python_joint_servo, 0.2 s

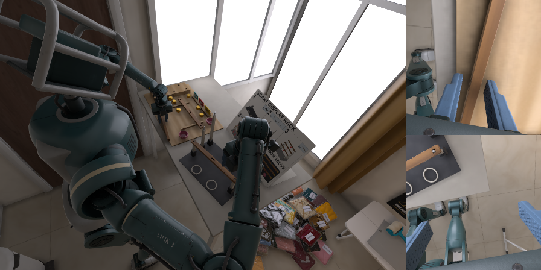R joints 107 66 -83 114 106 -109 50, 379 -300 328, -1 -2 -100, 1 -100 2, 110. L joints 82 70 -112 114 -106 65 -52, 362 326 30, -1 0 -100, 98 -18 -1, 29. Torso joints 400. Base. Camera 100 -507 869, 37 56 -74, 87 -48 8
right.servo_j([1.867, 1.154, -1.444, 1.990, 1.847, -1.899, 0.877])
right.gripper.move(0.110)
left.servo_j([1.429, 1.224, -1.948, 1.998, -1.842, 1.137, -0.912])
left.gripper.move(0.029)
torso.move(0.400)
base.move(0.000, 0.000, 0.000)

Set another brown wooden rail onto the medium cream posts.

left.servo_j([1.430, 1.222, -1.948, 1.996, -1.839, 1.138, -0.914])
left.gripper.move(0.037)
